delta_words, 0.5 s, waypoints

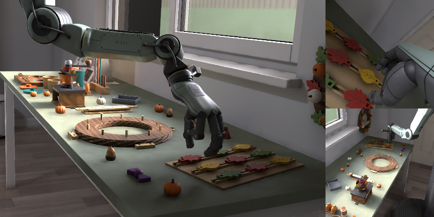R 114 312 1071, 0 100 0, 64 0 -77, 55, tips 19 19 148, 30 93 150, 8 93 150, -13 48 80. Base. Camera 380, 1 20 98, 100 -5 0

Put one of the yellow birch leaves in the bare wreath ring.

R right 24 down 28 near 6 tipaway 0 close 13t501513499i500493499m500493499r500500498
